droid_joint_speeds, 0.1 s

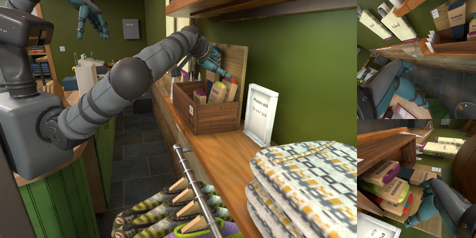R joints 1 124 13 87 114 -41 -56, 507 -435 208, 58 -58 -57, 71 71 0, 71, tips 15 -12 123, 16 106 124, 6 43 74, -9 40 66, -21 39 59. L joints 163 5 -97 54 122 -108 52, 324 -8 337, 0 0 -100, -100 0 0, 96, tips 15 12 123, 21 -106 124, 4 -106 125, -13 -107 122, -28 -104 102. Torso joints 847. Camera -223 -701 348, 79 48 -38, 52 -85 -1

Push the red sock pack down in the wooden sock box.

[-0.02, -0.01, 0.00, -0.01, -0.01, 0.01, -0.01, 0.26, 0.000, 0.000, 0.000, 0.000, 0.000, 0.000, 0.000, 0.000, 0.000, 0.000, 0.000, 0.000, 0.000, 0.000, 0.000, 0.00, 0.01, 0.00, 0.01, 0.00, 0.00, 0.00, 0.00, 0.000, 0.000, 0.000, 0.000, 0.000, 0.000, 0.000, 0.000, 0.000, 0.000, 0.000, 0.000, 0.000, 0.000, 0.000, 0.000]
